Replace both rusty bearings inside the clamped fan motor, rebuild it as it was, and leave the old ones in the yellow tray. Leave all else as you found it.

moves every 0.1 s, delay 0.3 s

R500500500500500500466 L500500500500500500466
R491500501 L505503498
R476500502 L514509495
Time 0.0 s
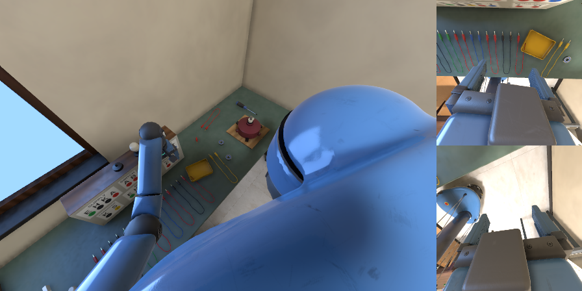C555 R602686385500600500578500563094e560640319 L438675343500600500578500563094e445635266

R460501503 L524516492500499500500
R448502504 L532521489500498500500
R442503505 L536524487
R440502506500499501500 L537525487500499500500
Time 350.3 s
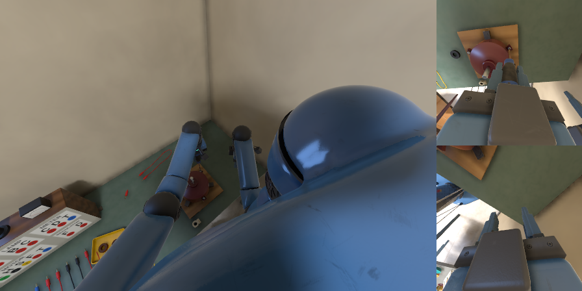C555 R522692355500600500503500600052e533655279 L471688358500600500586500551030e460622279

L500500500500444500500
L500503499500460500500
L500506499500478500500
L500505499500490500500
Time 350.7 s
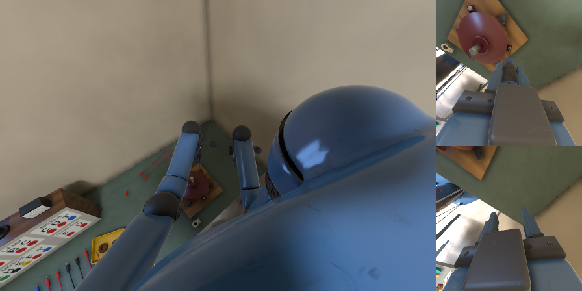C555 R522692355500600500503500600052e533655279 L471688357500600500515500599030e460622278

hold
hold
L500501500500525500500
L500501501500550500500
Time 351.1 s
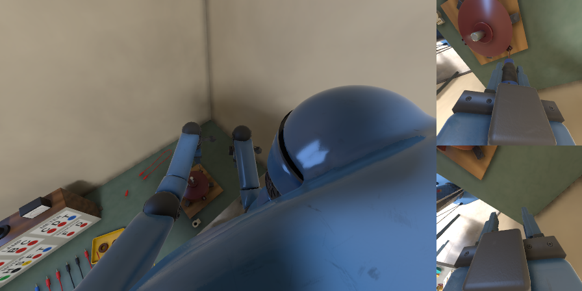C555 R522692355500600500503500600052e533655279 L471690357500600500484500599030e460622279

L500501501500560500500
L500501501500561500500
L500501500501560500500
L500501500501559500500
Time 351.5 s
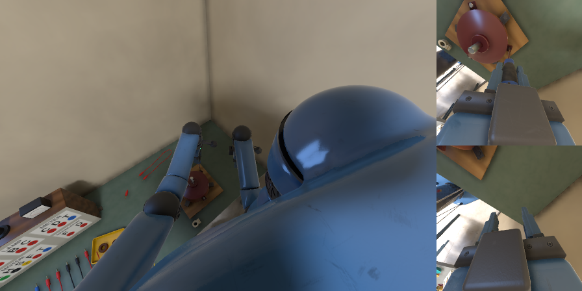C555 R522692355500600500503500600052e533655279 L471690357500600500531500595030e460622279

L501501500500559500500
L501501501500559500500
L501501500500559500500
L501501500500560500500
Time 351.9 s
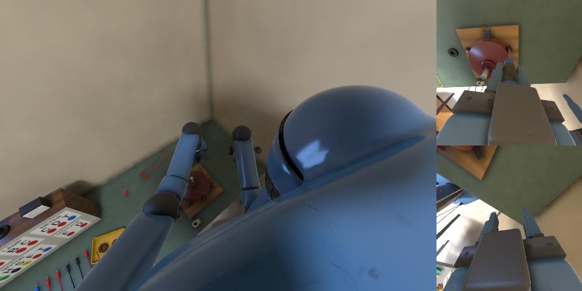C555 R522692355500600500503500600052e533655279 L471690358500600501594500535030e460622279

L501501499500560500500
L501501499501559500500
L500501499501559500500
L500501499500555500500
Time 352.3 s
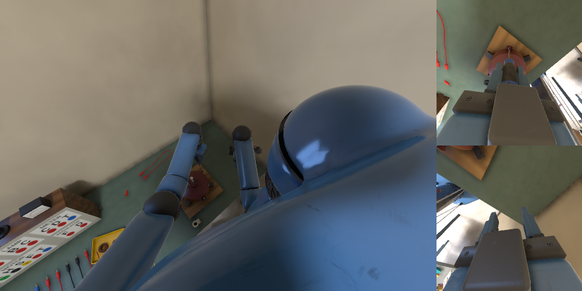C555 R522692355500600500503500600052e533655279 L472690358500600500585500448030e460621279

L500498500500535500500
L500494500500508501500
L500494500500477501500
L500497500500453500500
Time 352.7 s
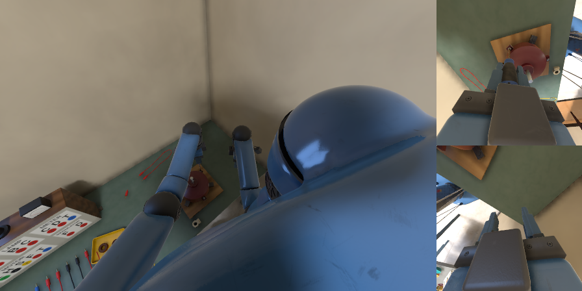C555 R522692355500600500503500600052e533655279 L472690357501600500520500402030e460622279

L500499500500443499500
L500498501500441500500
L499499500500441500500
L499500500500441500500
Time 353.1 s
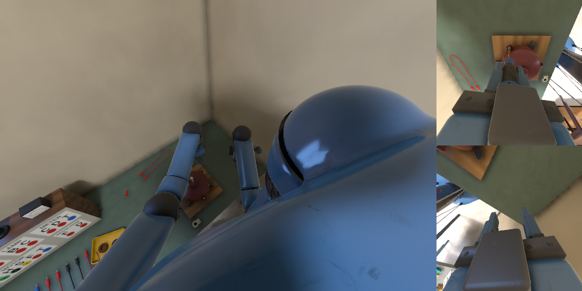C555 R522692355500600500503500600052e533655279 L472688357500600500559500419030e460622278

L499500500500441500500
L500499500500440500500
L500499499500440499500
L499499499500441499500
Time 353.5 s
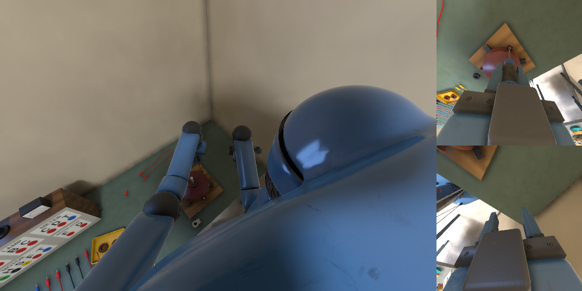C555 R522692355500600500503500600052e533655279 L472688357500600500600500496030e460622278

L499500499500441500500
L499500500500441500500
L500500500500441500500
L500500499500444500500
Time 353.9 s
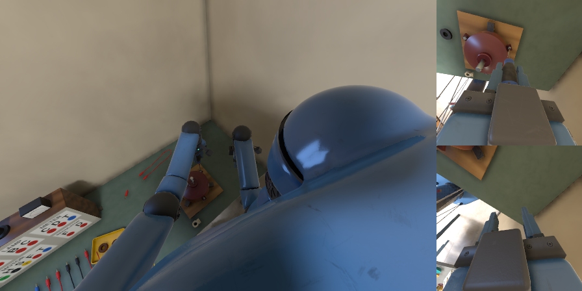C555 R522692355500600500503500600052e533655279 L471688357500600500565500576030e460622279

L500503499500460500500
L500506499500478500500
L500504500500491500500
hold
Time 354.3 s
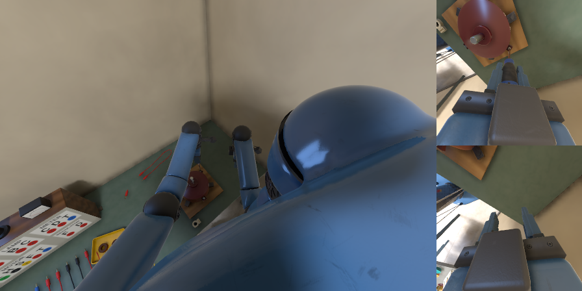C555 R522692355500600500503500600052e533655279 L471689357500600500487500599030e460622278

hold
L500501500501525500500
L500502500501550500500
L500502501500559500500
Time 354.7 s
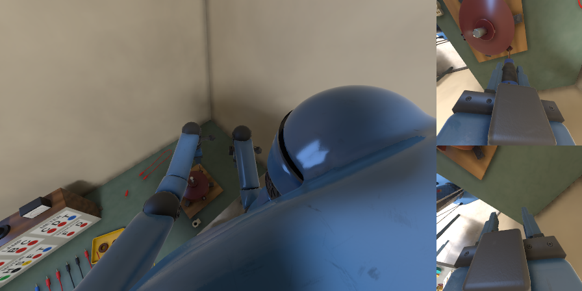C555 R522692355500600500503500600052e533655279 L471690357500600500475500597030e460622279

L500502501500560500500
L500502501500560500500
L501502501500560500500
L501502500500560500500
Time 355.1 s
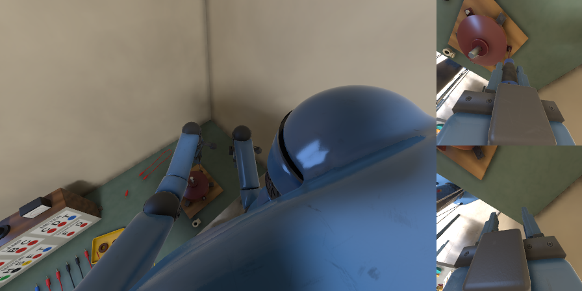C555 R522692355500600500503500600052e533655279 L471690358500600500542500591030e460622279

L501502500501560500500
L501502500501561500500
L501502500500561500500
L501502500500560500500
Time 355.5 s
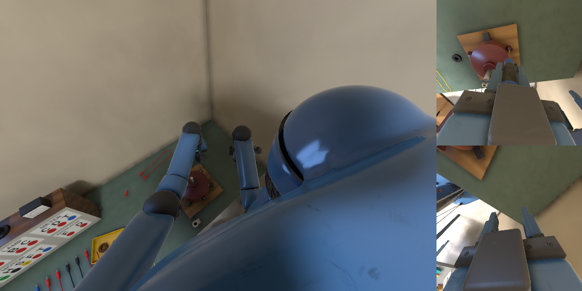C555 R522692355500600500503500600052e533655279 L472690358500600500597500524030e460621280

L500502499500560500500
L500502499501561500500
L500501499501556500500
L500498499501536500500
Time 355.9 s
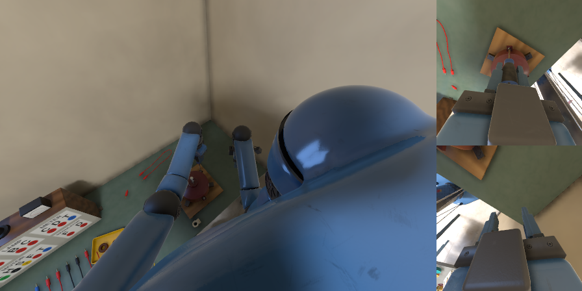C555 R522692355500600500503500600052e533655279 L472690358500600500579500439030e460621280

L500494500500509500500
L500494501500477500500
L500497501500453500500
L500499500500443500500
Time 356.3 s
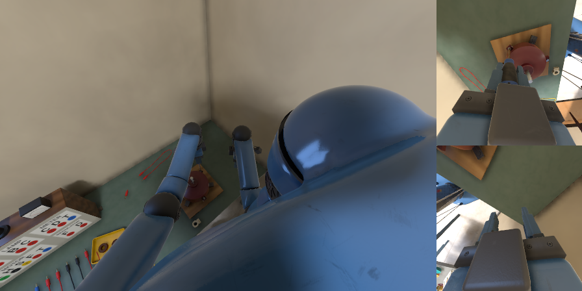C555 R522692355500600500503500600052e533655279 L472689357500600501527500404030e460622278

L500499500500441500500
L500499500500441500500
L499500500500441500500
L499500500500441499500
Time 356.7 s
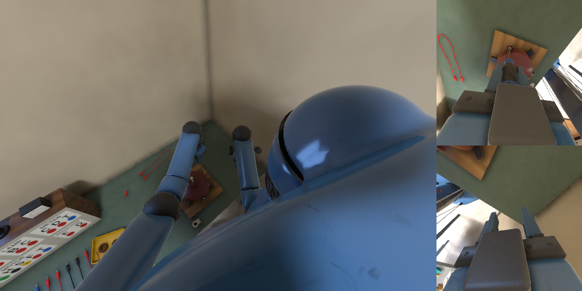C555 R522692355500600500503500600052e533655279 L472688358500600501582500443030e460622278

L499500499500441499500
L499499499500441500500
L499499499500440500500
L500499500500440499500
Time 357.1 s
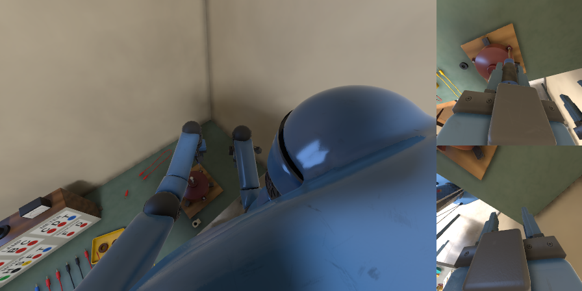C555 R522692355500600500503500600052e533655279 L472688358500600501596500528030e460622279

L500500499500441499500
L500499499500441500500
L500500499500444500500
L500503500500460500500
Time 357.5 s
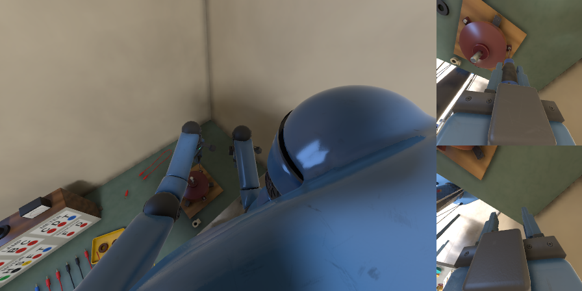C555 R522692355500600500503500600052e533655279 L471688357500600500537499593030e460622278

L500506500500478500500
L500504500500491500500
hold
hold
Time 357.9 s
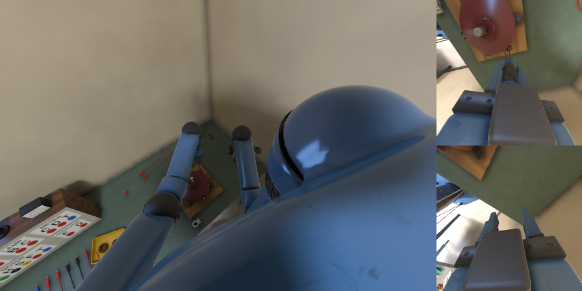C555 R522692355500600500503500600052e533655279 L471689357500600500469500595030e460622278

L500501500500525500500
L500502500500550500500
L500501501500559500500
L501501500500560500500
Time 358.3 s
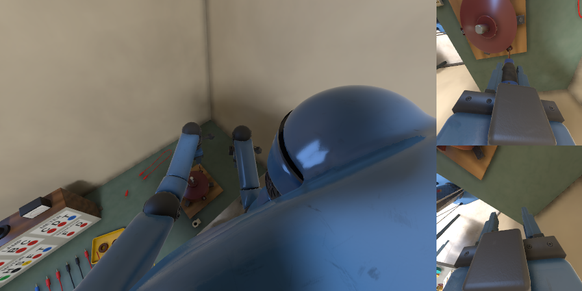C555 R522692355500600500503500600052e533655279 L471690357500600500469500595030e460622279

L501501500500560500500
L501501500500559500500
L500501500500559500500
L500502500500559500500
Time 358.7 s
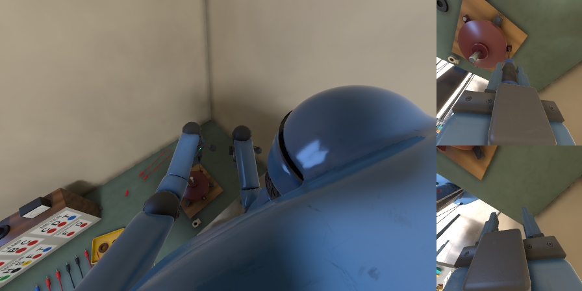C555 R522692355500600500503500600052e533655279 L472690358500600500554500584030e460621279

L501501499500559500500
L501501499501560500500
L500501499500560500500
L500501500500559500500
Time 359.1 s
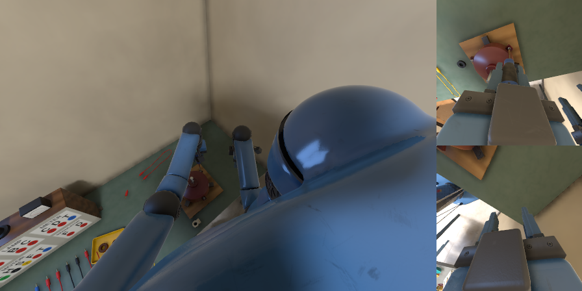C555 R522692355500600500503500600052e533655279 L472690358500600500599500511030e460621279

L500501500500559500500
L500501499500555500500
L500498499500535500500
L500494500500508500500
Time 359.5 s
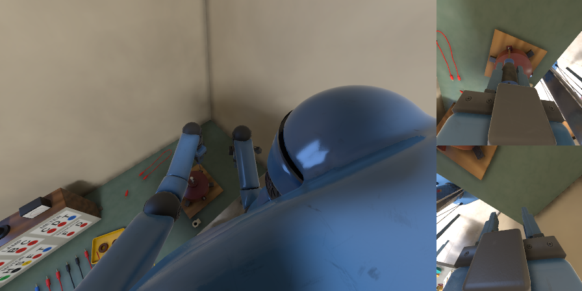C555 R522692355500600500503500600052e533655279 L472690357500600500570500429030e460622279

L500494501500477500500
L501496501500453500500
L500499500500443500500
L500499500500441500500
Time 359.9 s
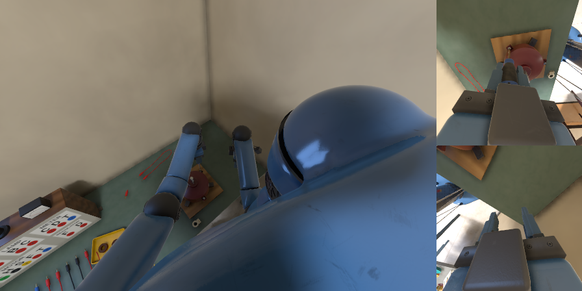C555 R522692355500600500503500600052e533655279 L472689357500600500542500409030e460622278

L499500500500440500500
L499499500500441500500
L499499500500441500500
L499500500500441499500
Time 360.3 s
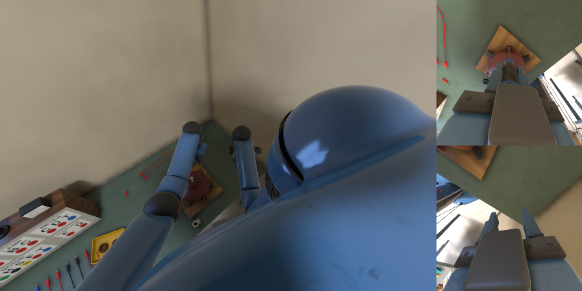C555 R522692355500600500503500600052e533655279 L472688358500600501596500472030e460622278

L499500500500440499500
L499499499500440500500
L500499499500441500500
L500500499500441500500
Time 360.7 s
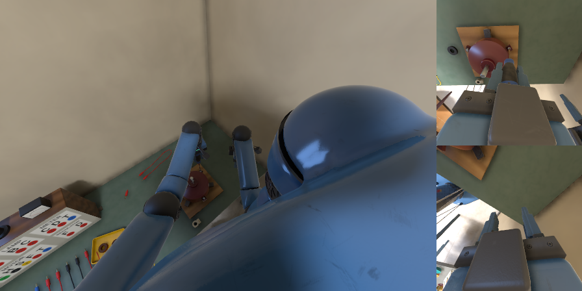C555 R522692355500600500503500600052e533655279 L471688358500600500582500557030e460622279

L500500499500441500500
L500500499500444500500
L500503499500460500500
L500506499500478500500
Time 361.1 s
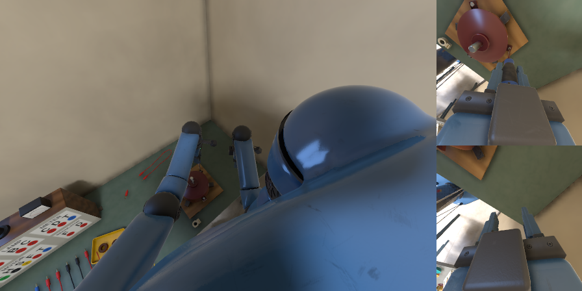C555 R522692355500600500503500600052e533655279 L471689357500600500506500600030e460622278

L500504500500491500500
hold
hold
L500501500501523500500
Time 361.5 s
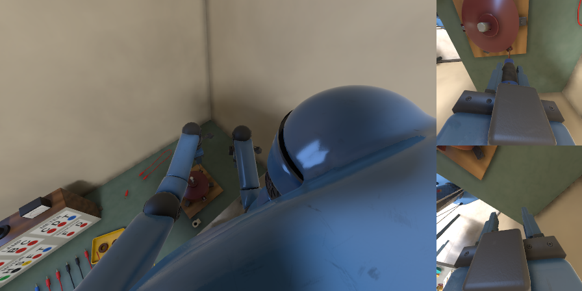C555 R522692355500600500503500600052e533655279 L471690357500600500456500590030e460622278

L500501501501547500500
L500501501500556500500
L500501501500557500500
L500501501500556500500
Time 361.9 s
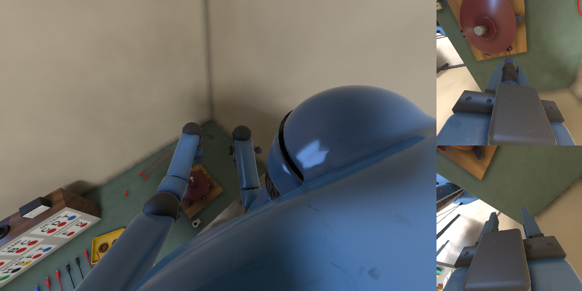C555 R522692355500600500503500600052e533655279 L471690357500600500477500597030e460622279

L500501501500556500500
L501501501500556500500
L501501500500556500500
L501501500500556500500
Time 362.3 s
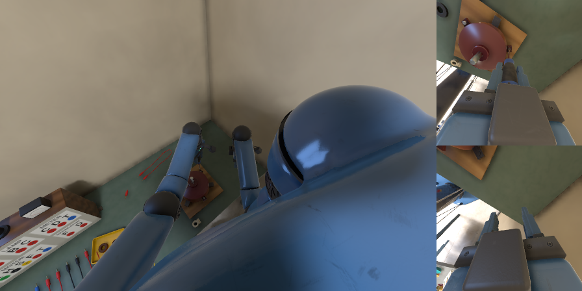C555 R522692355500600500503500600052e533655279 L471690358500600500558500581030e460621279

L501501500500556500500
L501501500500556500500
L501501499500556500500
L501501499500556500500
